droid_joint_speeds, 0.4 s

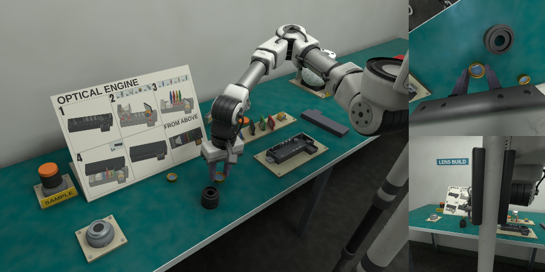R joints 37 98 -101 132 -92 77 -55, 556 163 46, 1 0 -100, 51 86 0, 36. Torso joints 610. Base. Camera 259 722 657, 43 -67 -60, -82 -57 5

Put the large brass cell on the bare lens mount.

[-0.33, 0.12, 0.27, -0.33, 0.32, 0.15, 0.06, 0.72, 0.000, 0.000, 0.000, 0.000]
